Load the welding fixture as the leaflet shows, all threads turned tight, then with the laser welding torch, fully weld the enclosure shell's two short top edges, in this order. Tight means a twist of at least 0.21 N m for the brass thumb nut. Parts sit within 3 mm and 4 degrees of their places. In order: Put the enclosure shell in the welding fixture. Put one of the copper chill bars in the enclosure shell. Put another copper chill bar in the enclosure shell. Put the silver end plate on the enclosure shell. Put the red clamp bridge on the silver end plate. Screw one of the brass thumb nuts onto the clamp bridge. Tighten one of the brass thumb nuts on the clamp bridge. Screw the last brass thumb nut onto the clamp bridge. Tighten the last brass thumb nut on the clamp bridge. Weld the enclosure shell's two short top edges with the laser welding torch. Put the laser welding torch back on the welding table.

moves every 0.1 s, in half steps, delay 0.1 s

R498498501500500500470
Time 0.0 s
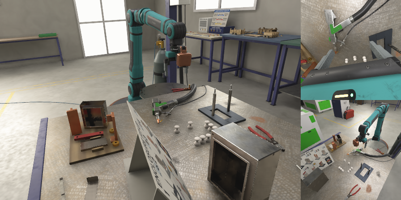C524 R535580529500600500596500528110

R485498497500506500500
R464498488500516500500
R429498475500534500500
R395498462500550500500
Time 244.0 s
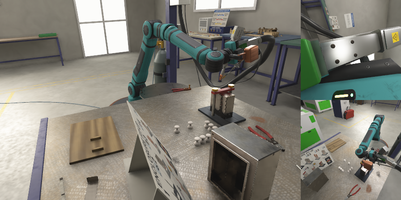C524 R628542523585476547475403496038

hold
hold
hold
hold
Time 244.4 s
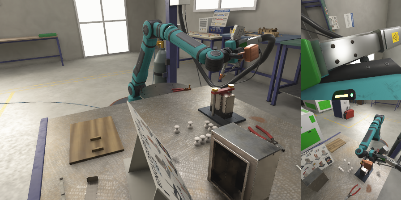C524 R627541523585476547475403496038

R498506501
R497524500
R496544498
R496552498
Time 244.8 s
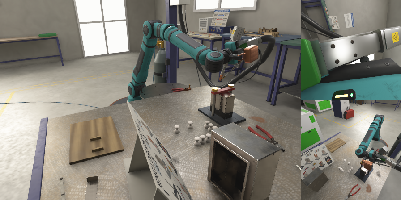C524 R627544523585476547475403496038

R494548499
R496534501
R498516501
R498504501
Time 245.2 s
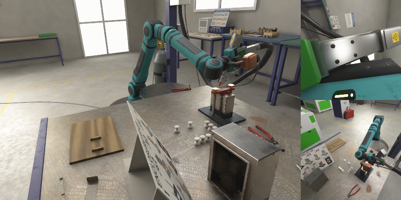C524 R627552523585475547474403495038

hold
hold
hold
hold
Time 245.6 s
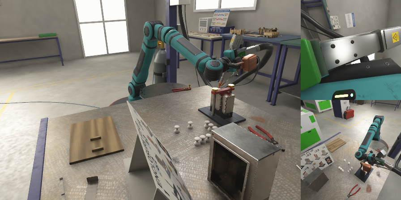C524 R627553523585476547475403496038

hold
hold
hold
hold
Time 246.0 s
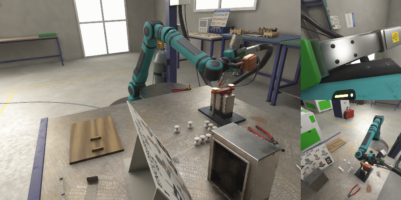C524 R627553523585476547475403496038

hold
hold
R498494501
R498496501
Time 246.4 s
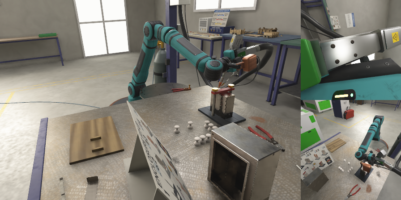C524 R627553523585476547475403496038

R497500500
R497500500
hold
R498496501
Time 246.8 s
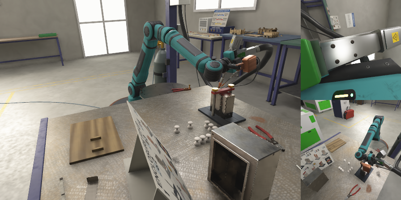C524 R627554523585476547475403496038

hold
R498490501
R498476501
R498460501
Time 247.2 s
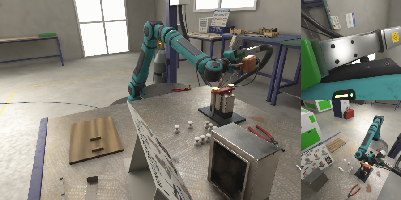C524 R627554523585476547475403496038

R498458501
hold
hold
hold
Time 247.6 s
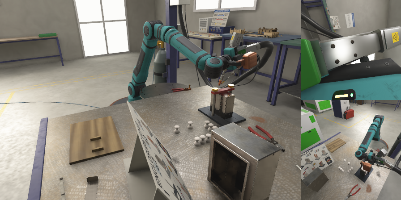C524 R627550523585476547475403496038

hold
hold
hold
hold
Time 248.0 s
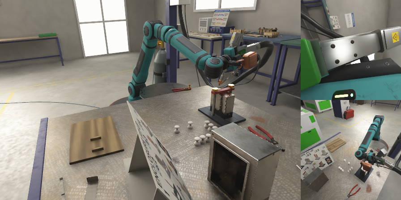C524 R627550523585476547475403496038

hold
hold
hold
hold
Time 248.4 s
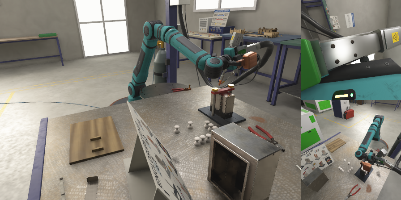C524 R627550523585476547475403496038

R498478501
R498466501
R498452501
R498450501
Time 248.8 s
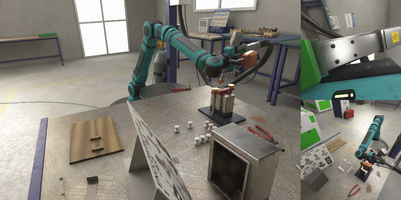C524 R627548523585476547475403496038

R498456501
R498466501
R498476501
hold
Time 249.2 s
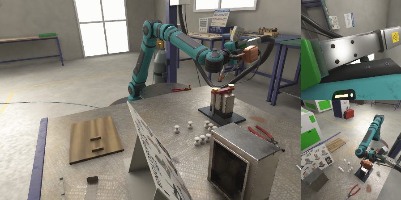C524 R627542523585476547475403496038

hold
hold
hold
hold
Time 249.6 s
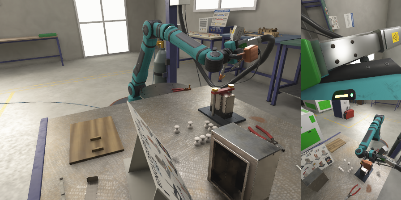C524 R627542523585476547475403496038

R496470501
R490454503500502497500
R468444508490498498500
R442452514476494499500
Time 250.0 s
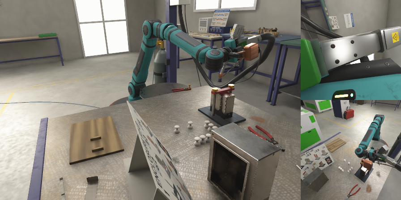C524 R626539523585476547475403496038

R409484521460488499500
R385518523449484500500
R370546527442482501500
R363560528439480500500
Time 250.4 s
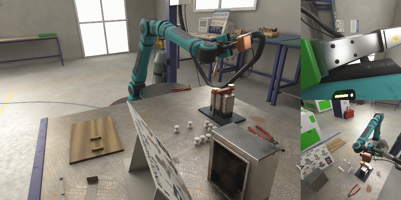C524 R614538526582488557476404516038

R360564528437478502500
R359566526437478502500
R359568523437478505500
R358568524437478505500
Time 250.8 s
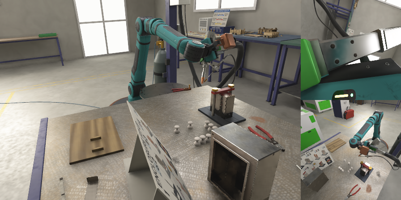C524 R593549530574512566474415545038

R358568522437480505500
R358568522437478505500
R357568520437478505500
R357566520437478505500
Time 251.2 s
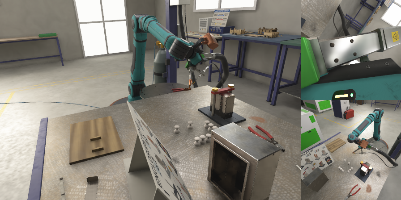C524 R572560533566537565469434568038

R357566517434478504500
R359568516434478504500
R359574516435478506500
R362582516437480507500
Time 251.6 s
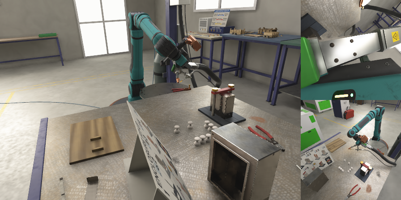C524 R551571536558559556461460583038

R369596513441480506500
R381608511445482505500
R399622509453484505500
R415634506461488506500
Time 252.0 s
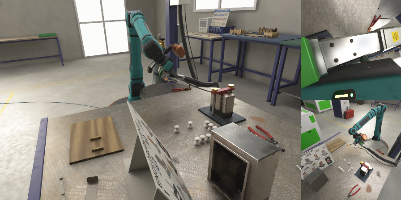C524 R532587538552575540453486587038

R438638506471490505500
R457638504481494505500
R474624503488496504500
R487608503
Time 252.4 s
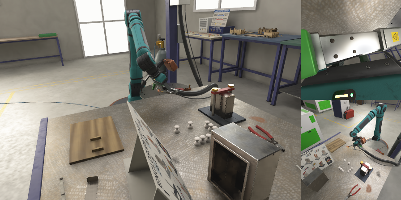C524 R523608538550581530449499586038

R493588501
R496574501
R496566501
R497560503
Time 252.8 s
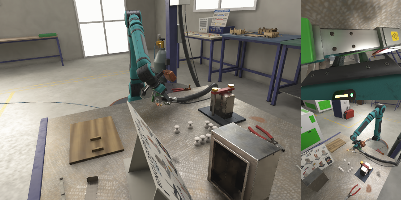C524 R522623538550582529449500586038

R498552501
R498544501
R498534501
R498526501
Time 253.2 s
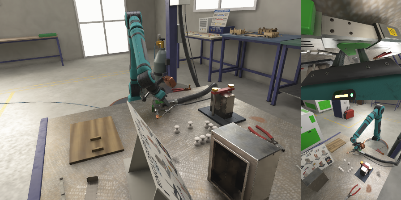C524 R522632538550582530449500586038

R498514501497498505500
R498506501
hold
hold
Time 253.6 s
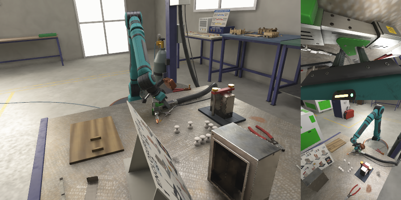C524 R522634538549583529449500586038

hold
hold
hold
hold
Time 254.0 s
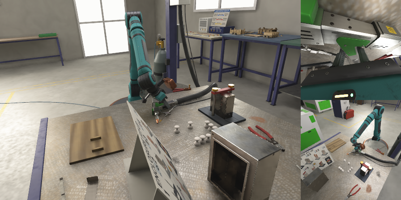C524 R522634538548583529449500586038

R498494501502502499500
hold
hold
hold
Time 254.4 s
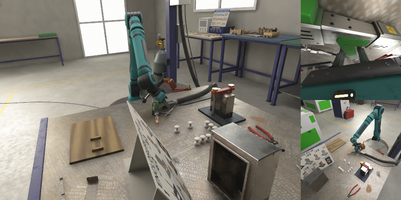C524 R522634538549583528449500586038

R498494501502502499500
hold
hold
hold
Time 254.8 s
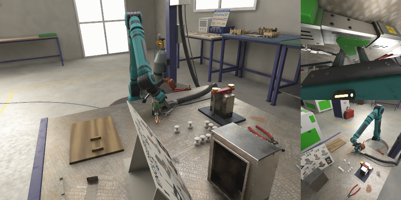C524 R522634538549582528450500587038

R498494501502502499500
hold
hold
hold
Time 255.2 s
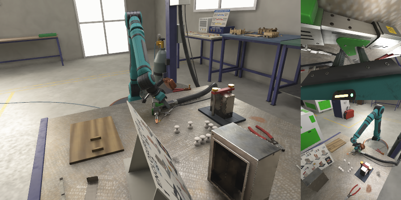C524 R522634538550582528450500587038

hold
R500498503500498500515
hold
hold
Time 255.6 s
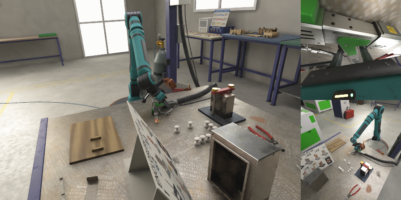C524 R522634538550582528450500587053

hold
R496494498500498503500
R487480493497494505500
R476462486
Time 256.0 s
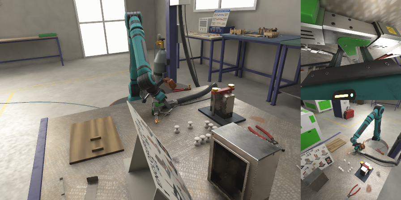C524 R521634538549582528449500586053

R465440479
R458422477498498501518
R458408477500500500500
R468398482
